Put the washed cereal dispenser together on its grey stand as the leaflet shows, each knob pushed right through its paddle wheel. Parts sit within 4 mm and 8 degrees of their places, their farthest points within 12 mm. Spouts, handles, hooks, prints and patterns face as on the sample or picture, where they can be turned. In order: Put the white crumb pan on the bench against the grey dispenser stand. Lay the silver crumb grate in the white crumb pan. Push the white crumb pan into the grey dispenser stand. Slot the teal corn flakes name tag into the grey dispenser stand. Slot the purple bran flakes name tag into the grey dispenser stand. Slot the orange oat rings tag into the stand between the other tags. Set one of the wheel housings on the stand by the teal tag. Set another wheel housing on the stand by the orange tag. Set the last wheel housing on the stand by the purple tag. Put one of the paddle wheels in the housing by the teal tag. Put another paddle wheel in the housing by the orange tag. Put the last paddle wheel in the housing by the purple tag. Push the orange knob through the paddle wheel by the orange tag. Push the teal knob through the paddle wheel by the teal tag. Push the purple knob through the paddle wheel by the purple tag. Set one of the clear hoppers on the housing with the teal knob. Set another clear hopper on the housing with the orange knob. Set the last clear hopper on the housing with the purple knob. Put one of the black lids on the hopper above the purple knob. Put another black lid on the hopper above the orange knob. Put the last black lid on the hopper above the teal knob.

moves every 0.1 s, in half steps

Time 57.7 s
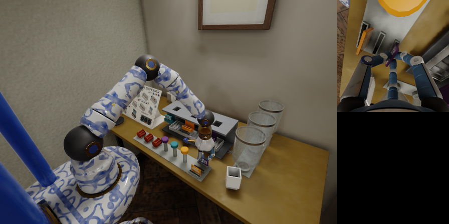C531 R532666403500600500567500574009t500487647i510506647m490506647e476544408

Rm505496499
Rt500504498i497498498m502498498
Rt500509496i491495495m506496495
R500498500t500513494i486492492m510493492
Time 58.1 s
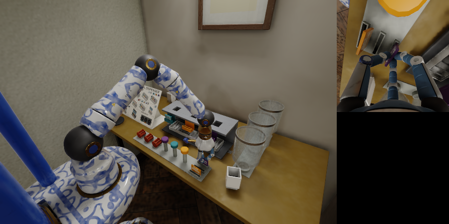C531 R532666403500600500567500574005t500486647i508505646m493505646e476544408

R500490500t500513494i488492493m511492492
R500478500i490492494
R500466503m510491493
R502456504501500499500t500511495i491492494
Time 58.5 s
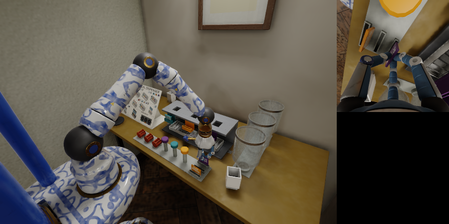C531 R532662404500600500567500575003t500488646i506505645m494505646e474542407

R500444508504502493500e469462495
R500436514508502486500
R502432524511504477500
R504430531514504471500
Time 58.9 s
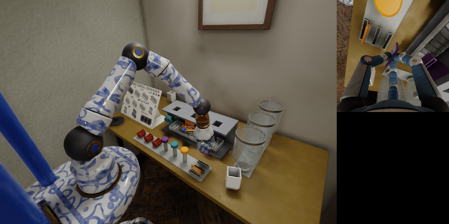C531 R533650406508600504567491574003t500488647i506505645m494504646e466531404

R505434535513504469500
R509442539513504469500
R515456542512504473500i492491494m509490493
R516470541509502479500
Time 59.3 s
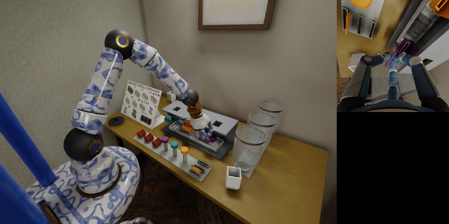C531 R536636416533593514564467569003t500487647i506505645m494504646e457521399

R515482531507502487500
R510492524504500493500
R507496513
R502498504500500500500
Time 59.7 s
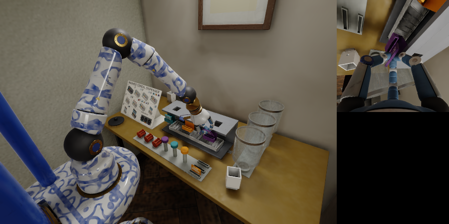C531 R539633421540590517562460567003t500487647i506504645m494504646e456520399

hold
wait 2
Rt500512494i493491495m508490494
hold
hold
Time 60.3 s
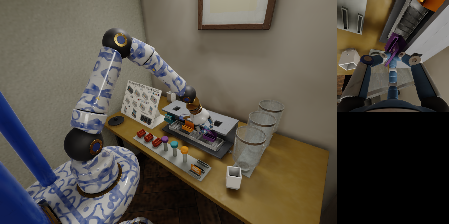C531 R539633421539590517562460567003t500487647i506504645m494504646e456520399

R503508500500498500500
R506514500503496500500
R504512498503496500500
R500506497
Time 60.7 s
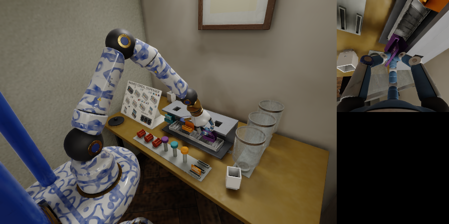C531 R539635421539590519561460568003t500487647i506504646m494504646e459521397

R494504497500498500500
R496504496499498501500i494491494e497502506
R501502499493500507500
R504500507488500513500
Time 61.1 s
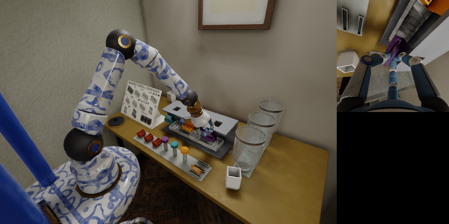C531 R539636420537591517561462569003t500487647i506504645m494504646e458522400

R507500510483500515500
R507500507483500515500t499513493i495490495m507490494
R504500504489500509500
hold
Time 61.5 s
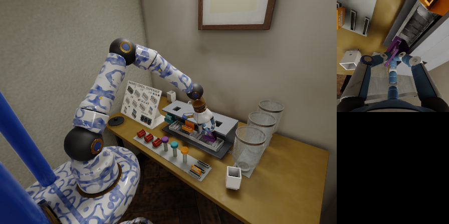C531 R540636422528596507564476573003t500487647i507504645m494504646e456529409

hold
hold
R500500508
R502500516
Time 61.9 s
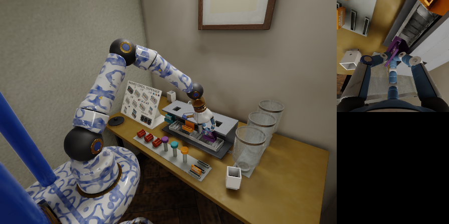C531 R540636423528596507564476573003t500487647i507504645m494504646e456529409

R505504513503498506500
R511510505507496510500t500512494i488494493m511493492
R516518498513494515500
R514520494519494518500
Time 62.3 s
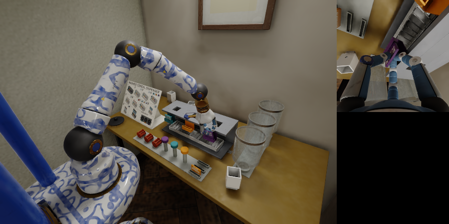C531 R541639424521597512564477573003t500487646i506505645m494505646e462531407

R511512494513496512500
hold
hold
hold
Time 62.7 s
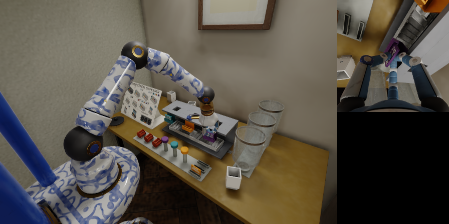C531 R543640423515597518564477573003t500488646i506505645m494505646e467532404

Rt500508496i492494494m509494494
R499498501t500503499i497498498m503498498
Rt500499500i501500500m499500500
Rt500499500i501500500m499500500
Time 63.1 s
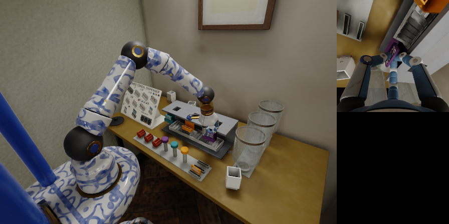C531 R542640424515597518564477573006t500486647i507506646m493506646e467531404

Rt500498500i502500500m498500500
Rt500498500i502501500m498501500
Rt500495500i506503500m494503500
Rt500495500i507503500m493503500
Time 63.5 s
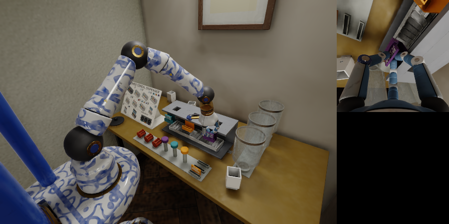C531 R543640424515597518564476573013t500482647i510508646m490507646e467531404

Rt500497500
Rt500501500
R501498499t500499500i504501501m495502501
R501492499t500497500i504502501m494503501
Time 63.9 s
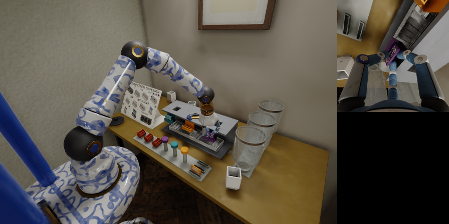C531 R543640423515597518564476573020t500481647i515509646m485509646e467531404

R499486499t500497500
R494480494m498501500
R491476489
R487476482i501500500
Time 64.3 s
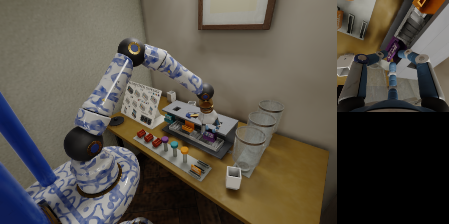C531 R541635422515597518564476573028t500478647i518511647m481511647e465529402

R480482472500500503500
R471498458494502506500
R465516444489504509500e492494500
R462538439487504510500e500506506
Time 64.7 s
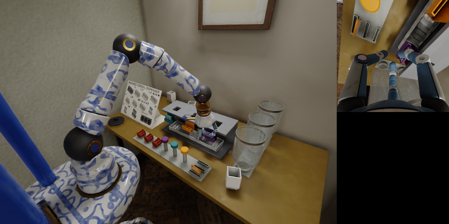C531 R534636412511598513566483573028t500478647i519511647m481511647e463525400

R460556434486504512500e511514508
R459566433486506512500e520522511
R460568437486506512500e524526512
R463566443487504510500e526530511
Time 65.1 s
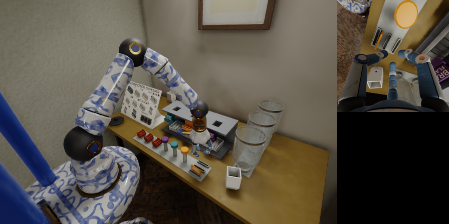C531 R527649399504600505570494572028t500478647i519511647m481511647e467529402

R469558451490504507500e524528509
R477542467494502506500
R487526479
R493512490
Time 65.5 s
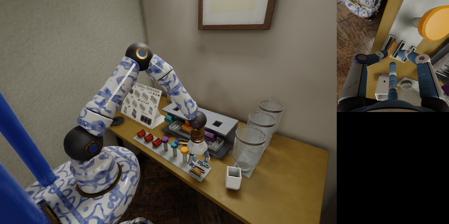C531 R521659391500600500571500571028t500478647i519511647m481511647e471533402

R497504497
hold
hold
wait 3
R501514501t500505500i495497500m505497500
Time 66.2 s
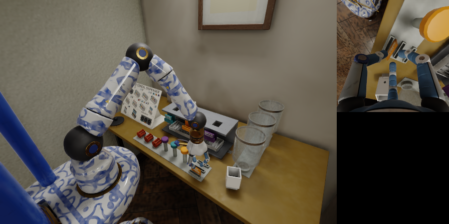C531 R521660391500600500571500571028t500478647i519511647m481511647e471533402

R503528500
R501530499500498500500t500505500m505497500
R500526500t500505500i495497500m505497500
R500516500t500505500i495497500m505497500
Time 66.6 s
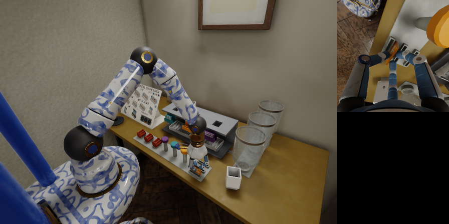C531 R521666391500600500570500571016t500484647i514508647m486508647e475537403

Rt500505500i495497500m505497500
Rt500505500i495497500m506497500
R500498500t500500499i494497499m501499499
Ri494496499
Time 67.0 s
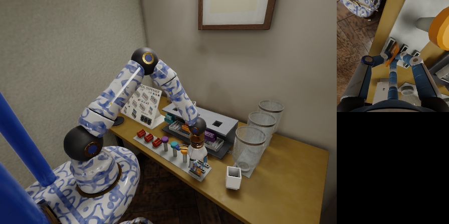C531 R521666391500600500570500571008t500487648i509506648m490506648e475537403

Rt500504499i496497498m504497498
Rt500510497i494495496m509494496
Rt500514495i491493493m514491493
Rt500514492i489491491m514490491
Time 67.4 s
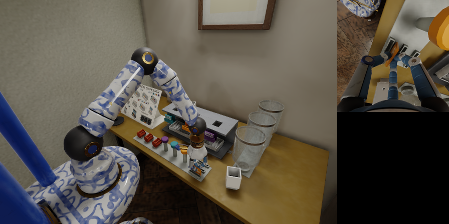C531 R521666391500600500570500571003t500488647i506505647m493505647e475537403

R500492500t500514493m512490492
R500484500t500513493m511490492
R500476500
R500468503
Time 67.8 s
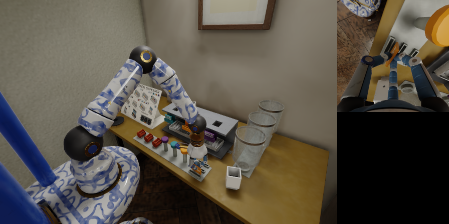C531 R521663391500600500570500571003t500488647i506505646m494505646e474535402

R503456511501500499500
R508448521501500496500i490490493m510490493
R514438544505500489500e451470508
R516432568507502481500e439466508
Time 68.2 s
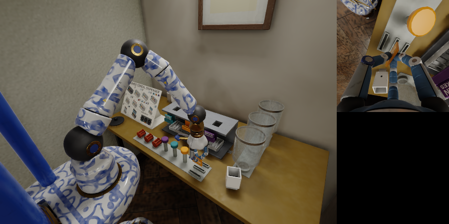C531 R523652396505600502570495571003t500488647i506505646m494505646e466529402

R502436582508502477500e432462501
R486444589509500476500m509489492e428462500
R472452590511500477500e425468503
R462456591511500480500
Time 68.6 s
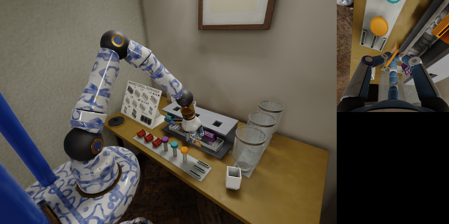C531 R522639415522597509568479570002t500488647i506505646m494505646e450521403

R458462593509500481500
R458468593508500480500i491489493m509489494
R465480591507500481500
R475494584507500484500
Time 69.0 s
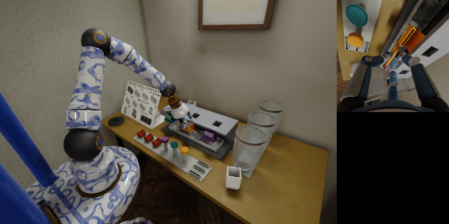C531 R514632436535592514564465568003t500488647i506504646m494505646e434520406

R487504563505500491500
R494508538
R498506517
Ri491490493m507489493
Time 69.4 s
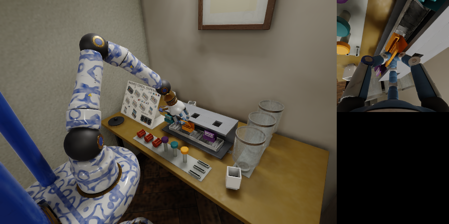C531 R512633445539591516563461567002t500488647i507504646m494504647e430523411

hold
hold
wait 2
Rt500515492i492490493m507489494
hold
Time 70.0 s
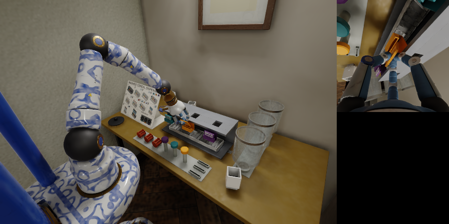C531 R512633445539591517563461567003t500488647i506504646m494504646e431523411

hold
R503506503499500499500
R506514503i493490494m506489494
R503512500499500499500
